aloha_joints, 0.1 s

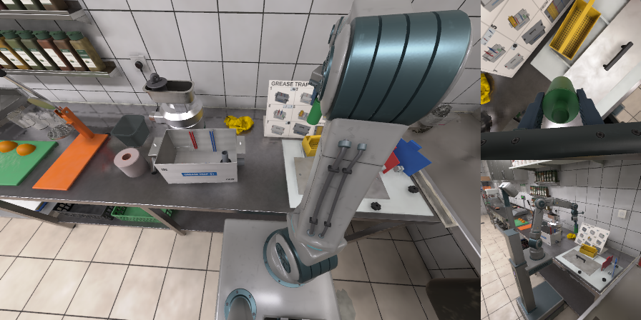R joints -21 13 -39 96 5 66 26, 529 -115 336, 11 -11 -99, -70 -72 0, 44. Torso joints 528. Base. Head 3 54. Camera -3 154 706, 58 3 -81, 5 -100 0
[-0.371, 0.229, -0.682, 1.676, 0.079, 1.152, 0.458, 0.40, 0.528, 0.000, 0.000, 0.000, 0.050, 0.948]

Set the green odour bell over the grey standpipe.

[-0.483, 0.165, -0.648, 1.700, 0.014, 1.189, 0.615, 0.32, 0.528, 0.000, 0.000, 0.000, 0.051, 0.948]
